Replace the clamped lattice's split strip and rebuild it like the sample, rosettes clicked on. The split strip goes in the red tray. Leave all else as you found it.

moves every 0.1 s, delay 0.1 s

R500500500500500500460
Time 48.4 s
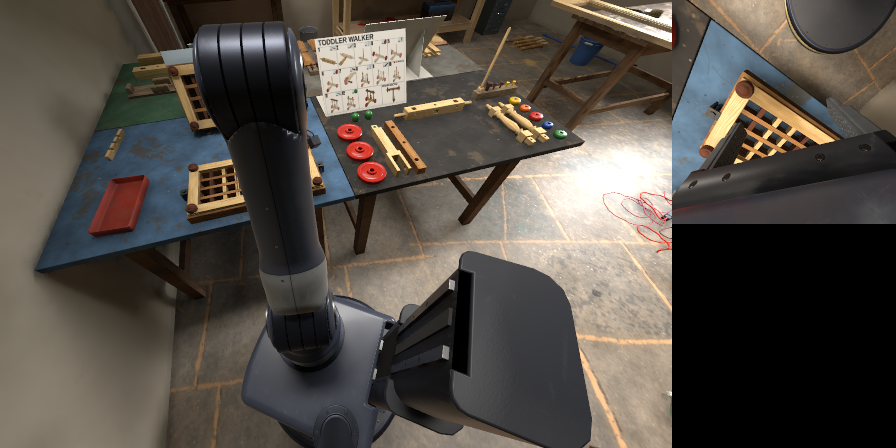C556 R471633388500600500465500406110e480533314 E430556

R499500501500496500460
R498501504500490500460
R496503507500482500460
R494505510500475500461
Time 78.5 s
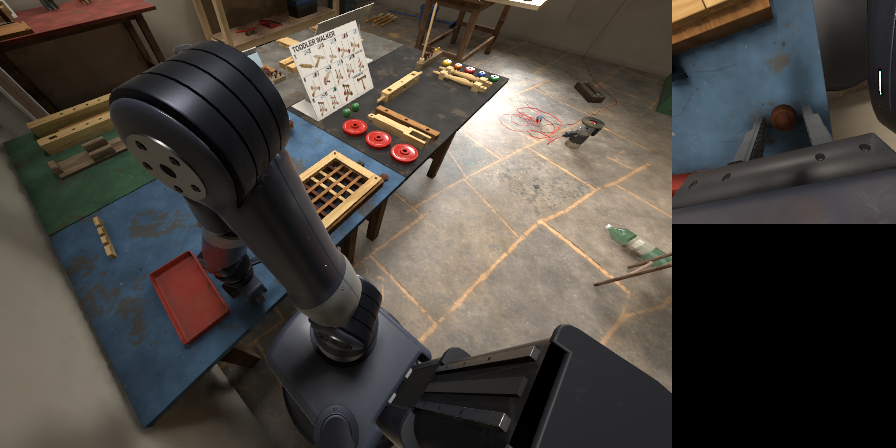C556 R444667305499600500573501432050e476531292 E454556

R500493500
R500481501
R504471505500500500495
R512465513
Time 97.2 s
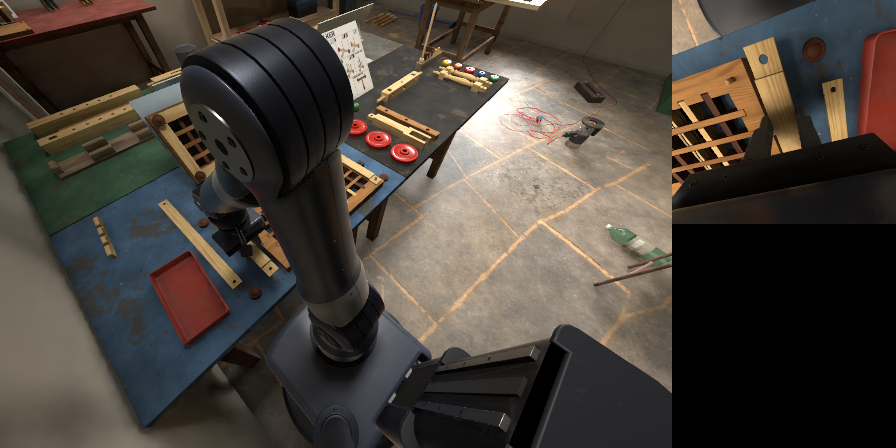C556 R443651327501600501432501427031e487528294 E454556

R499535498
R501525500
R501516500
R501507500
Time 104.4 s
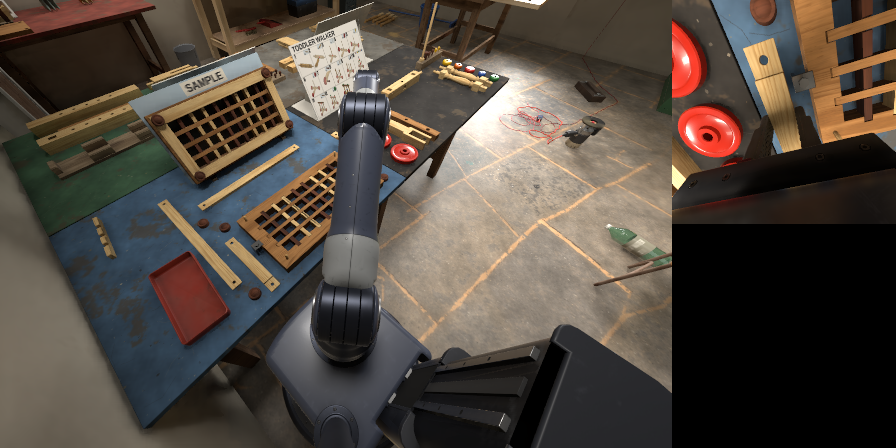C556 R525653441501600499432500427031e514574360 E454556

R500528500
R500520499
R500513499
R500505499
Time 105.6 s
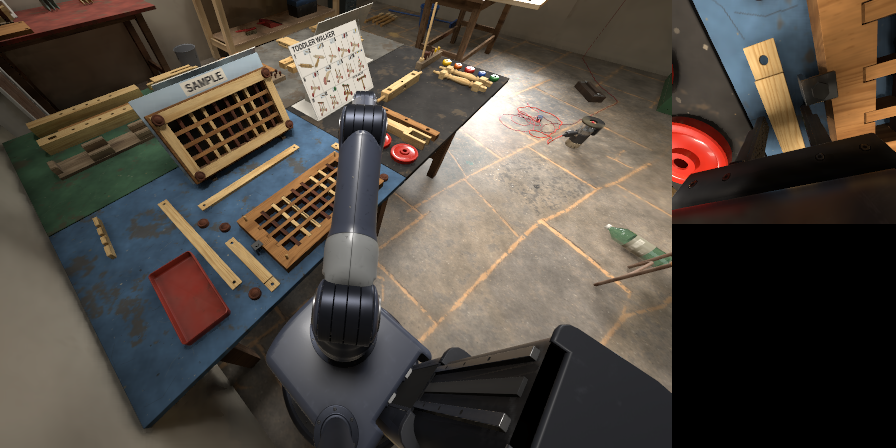C556 R525667442501600500432500427045e514580363 E454556

R500475498
R498468496500496500500
R495468490500491500478
R487477475500482500500
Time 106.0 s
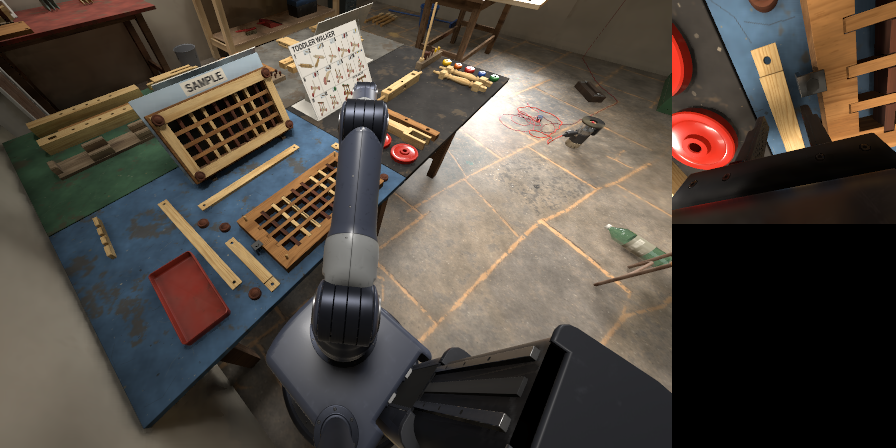C556 R524659441501600500434500425045e514575361 E454556

R480487460500474501500
R476494452500469501500
R476498450500468500500
R474499449500468500500
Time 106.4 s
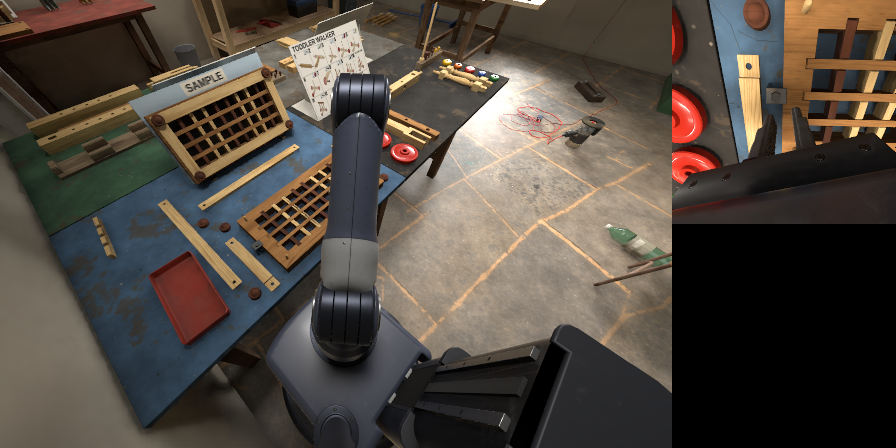C556 R517652427500600500464501407023e510558350 E454556

R475499450499468500500
R475499450499467501500
R475499450499467501500
R475500450500468500500
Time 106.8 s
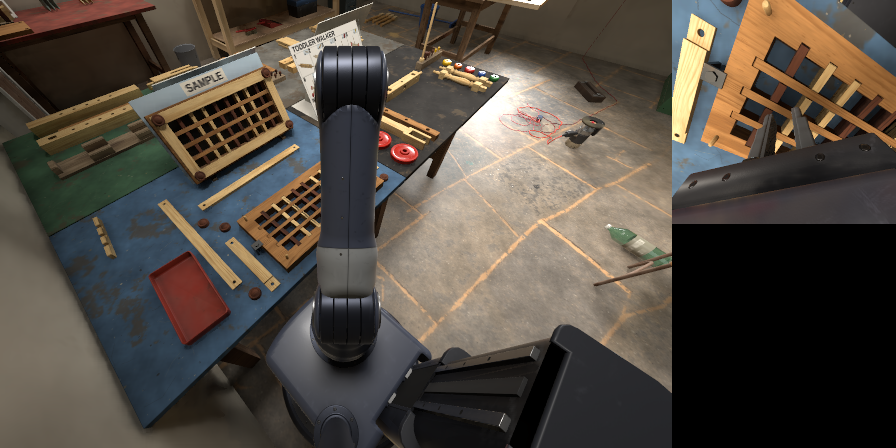C556 R506652405500600501513501401023e505544336 E454556

R475501450500468500500
R476504452499469501500
R479510458499472501500
R487519472499480500500
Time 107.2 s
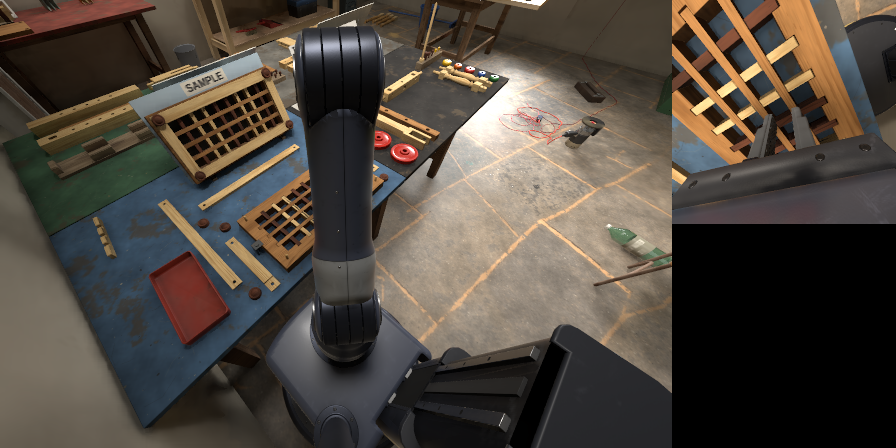C556 R495653384500600501558501418023e501536323 E454556

R494525488500489500500
R498523497
R500516499
R501507500
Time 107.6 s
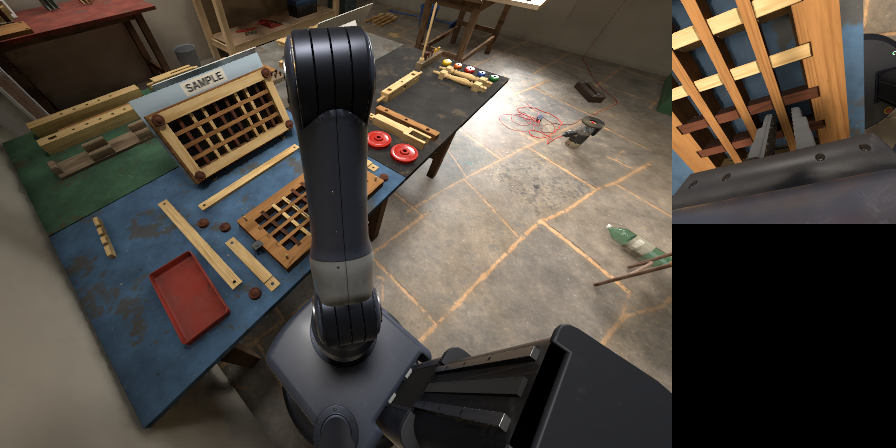C556 R491662376500600501573501432023e498537324 E454556

R500502500500500500500
hold
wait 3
R501499500
hold
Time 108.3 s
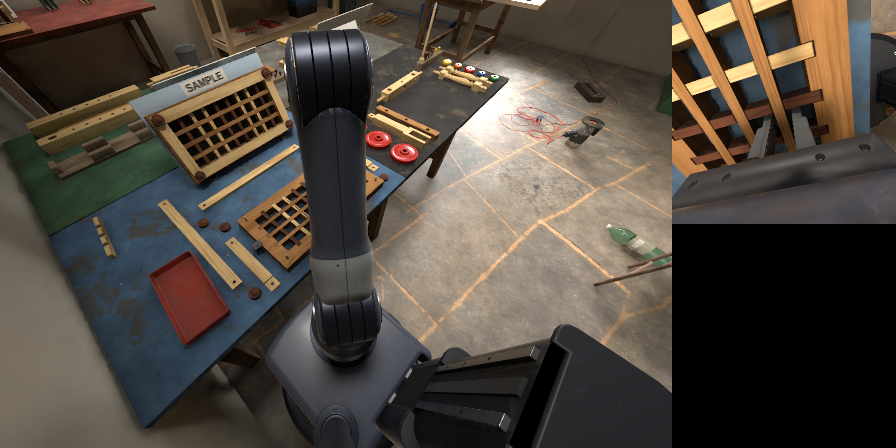C556 R491665376500600501573501432023e498538326 E454556

hold
R500500500
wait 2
R500500500500500500477
hold
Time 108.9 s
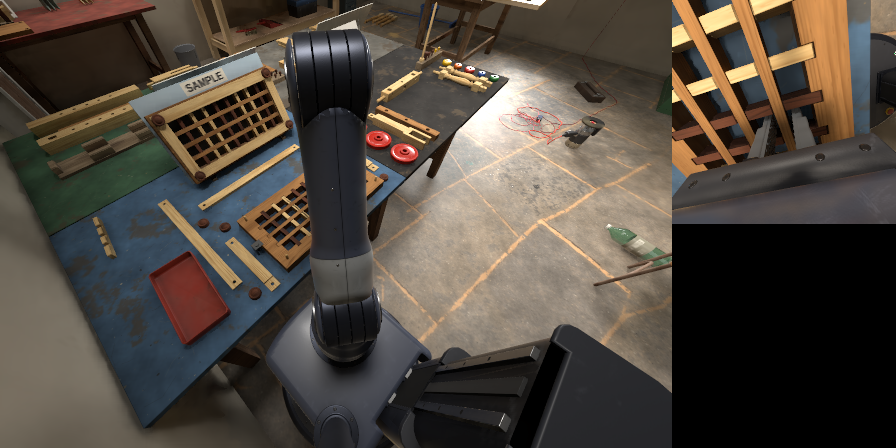C556 R491664377500600501573501432023e498538326 E454556

hold
hold
hold
hold
R500491499
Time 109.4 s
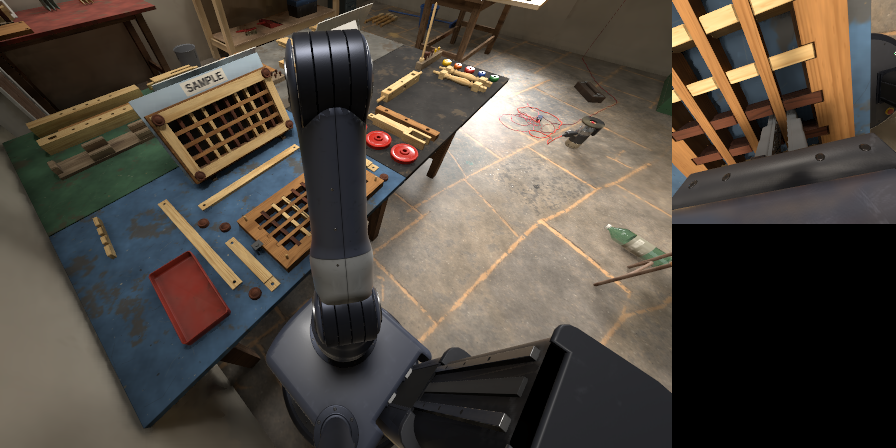C556 R491665377500600501573501432011e498538326 E454556

R500477499
R500475500
R501486500
hold
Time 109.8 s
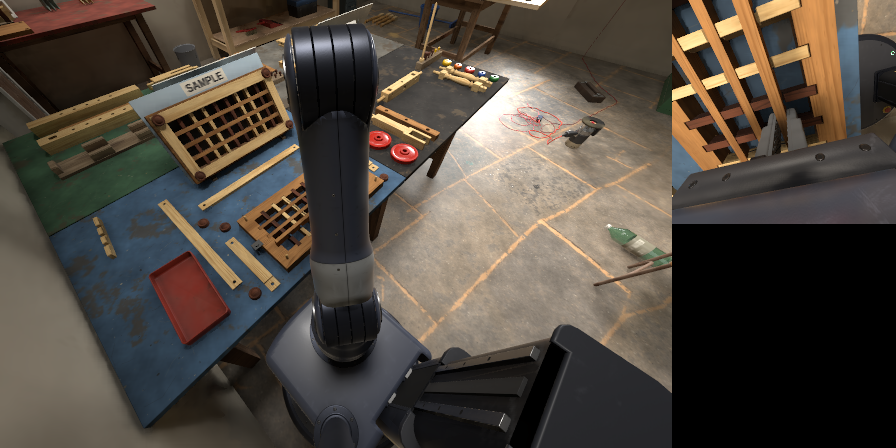C556 R491657377500600501573501432011e499535321 E454556

hold
hold
R495491504
R488483511
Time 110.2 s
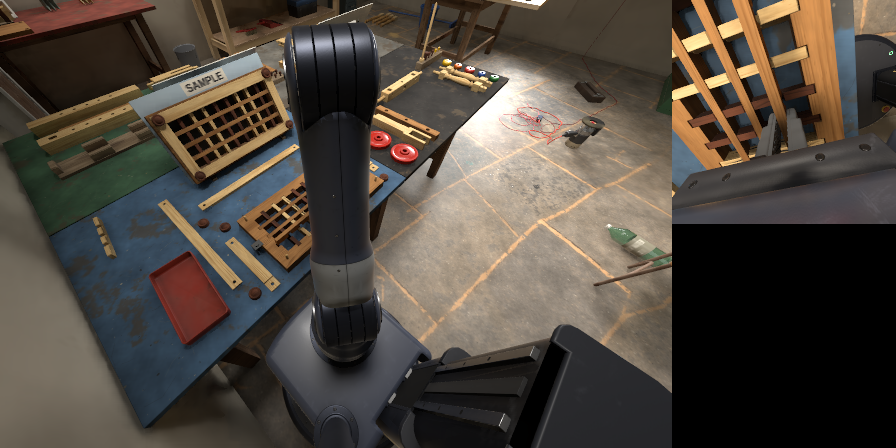C556 R491656377500600500573500432011e499535320 E454556

R476485522
R466492531
R461497535
R461499535
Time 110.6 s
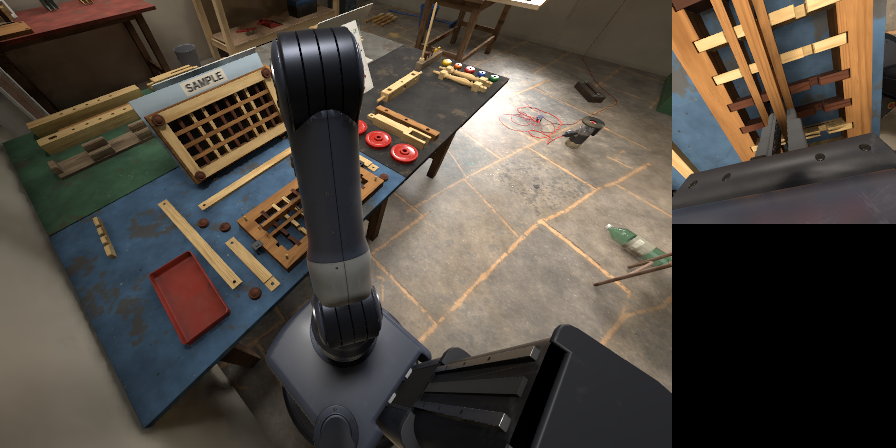C556 R479651387500600500573500432011e495537323 E454556

R461499535
R461500535
R462501535
R462503535
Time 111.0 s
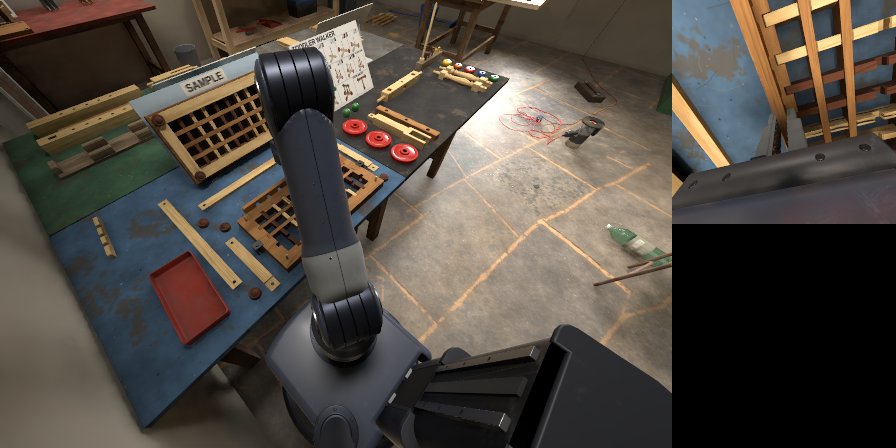C556 R462651403500600500573500432011e486546334 E454556

R465511532
R471519525
R484526515
R495528505
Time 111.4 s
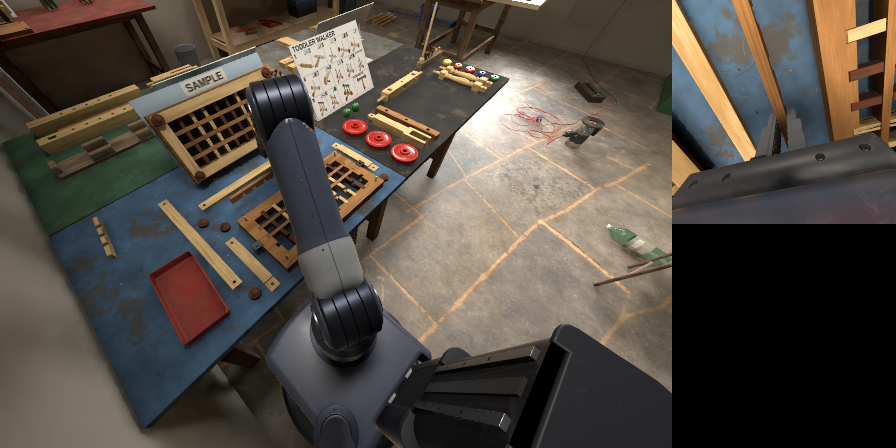C556 R448657416500600500573500432011e478559345 E454556

R501523500
R501514499
R501507499
hold
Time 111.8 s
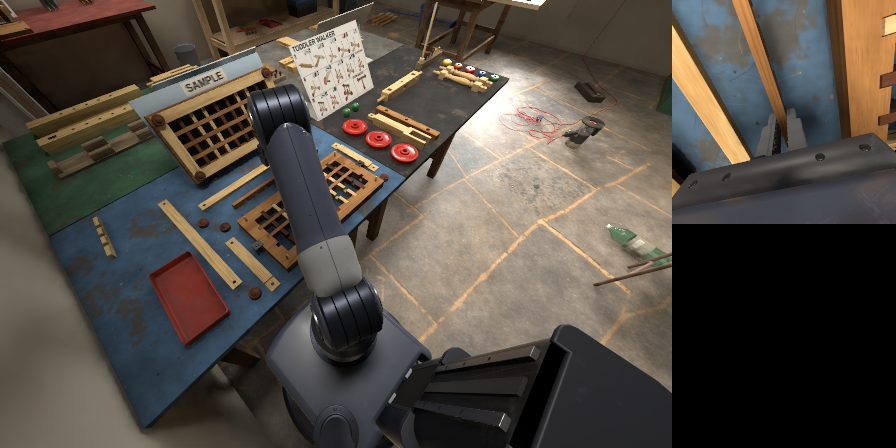C556 R447666416500600500573500432011e476564349 E454556

hold
R501500499500500500515
R500500499500500500512
hold
hold
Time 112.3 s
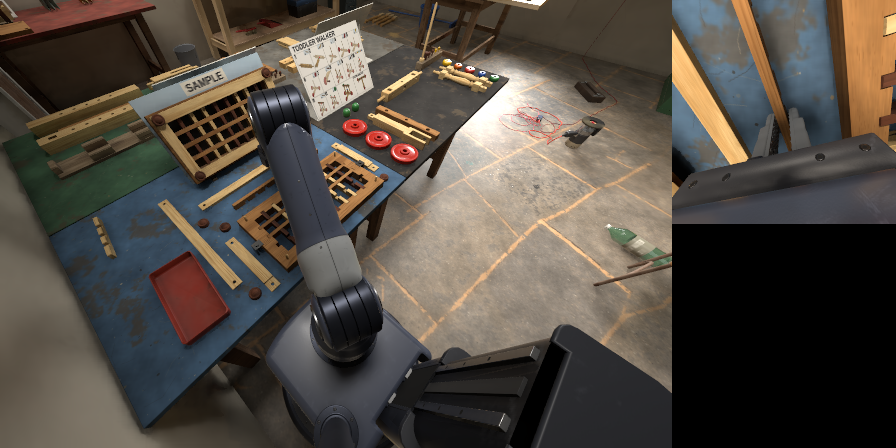C556 R447667416500600500573500432021e476565349 E454556

R501497500
R501487500
R502477498
R506472494
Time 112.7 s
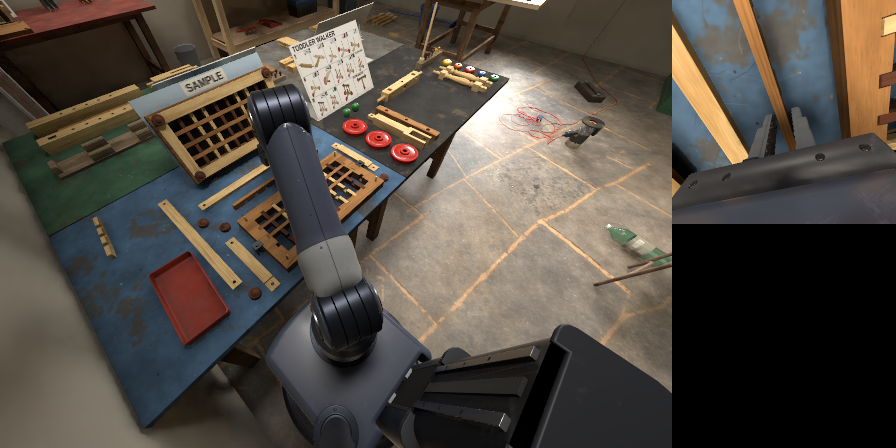C556 R447665416500600500573500432023e476564349 E454556

R513473488
R524480478
R533490469
R537496467
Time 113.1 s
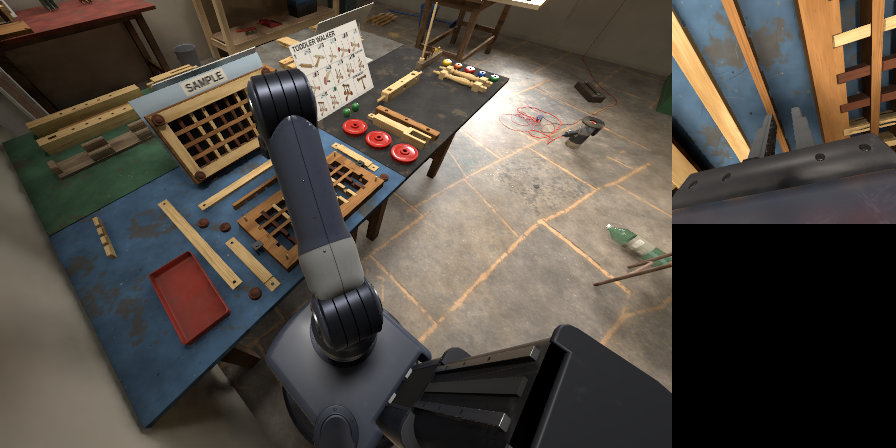C556 R453654411500600501573501432023e481554342 E454556

R538498466
R537499466
R537500466
R537504467
